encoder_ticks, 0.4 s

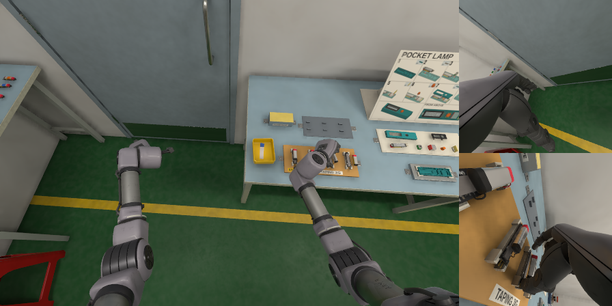R joints 1 13 75 -49 -60 33, 428 -526 858, -26 -68 -69, 90 -43 8, 42, tips 15 6 124, 24 84 126, 5 44 74, -11 40 66, -27 38 59. L joints 33 -1 52 150 50 -150, 663 219 834, 3 20 -98, -93 -34 -10, 96, tips 15 12 123, 26 -105 124, 5 -106 125, -16 -106 122, -40 -102 103. Torso joints 554. Base. Camera 218 -18 1644, 40 -12 -91, -29 -96 0
2057,2202,2902,1487,1360,2424,42,15,6,124,24,84,126,5,44,74,-11,40,66,-27,38,59,2423,2036,2641,3757,2618,337,96,15,12,123,26,-105,124,5,-106,125,-16,-106,122,-40,-102,103,554,0,0,2048

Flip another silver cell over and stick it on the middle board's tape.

2015,2276,3021,1749,1361,2404,39,16,9,125,24,84,126,5,44,73,-11,40,66,-27,37,59,2423,2036,2640,3756,2618,337,96,15,12,123,26,-105,124,5,-106,125,-16,-106,122,-40,-102,103,554,0,0,2048
